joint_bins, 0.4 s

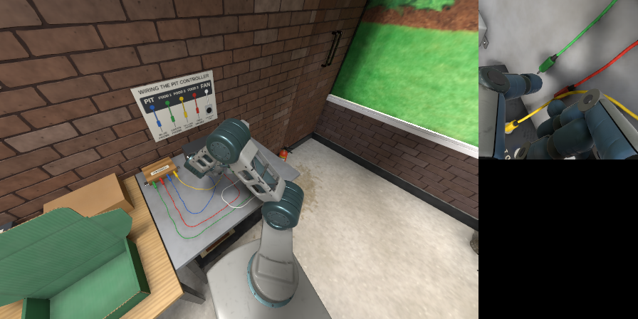R joints 36 -77 37 113 39 17 -86, 621 4 43, 49 -37 -79, -21 83 -52, 16, tips 0 -39 158, -16 0 125, 0 -4 147, 23 0 96. Torso joints 564. Base. Camera 14 132 738, 64 -27 -72, -39 -92 0

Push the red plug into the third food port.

134 138 137 124 121 114 119 23 128 128 128 128 128 128 128 128 128 128 128 128 128 128 128 128
